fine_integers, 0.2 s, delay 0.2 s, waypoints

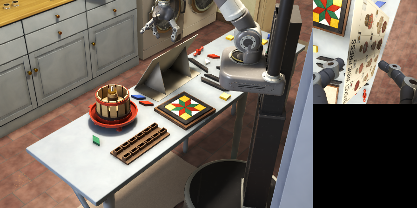R 481 -272 1089, -4 6 -100, 92 -38 -6, 75, tips 0 -58 176, 30 125 157, 0 40 178, -30 124 157. Base. Camera 155 1807 2147, 14 -80 -58, -98 -18 1
48104,-27174,108850,-25464,-17114,48,7459,0,-5779,17590,3034,12454,15714,0,4010,17802,-3034,12444,15701,0,0,0

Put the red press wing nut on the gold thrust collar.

44789,-36922,108850,-25707,-17119,21,4849,0,-4031,17594,3034,12456,15718,0,2982,17805,-3034,12339,15790,0,0,-5
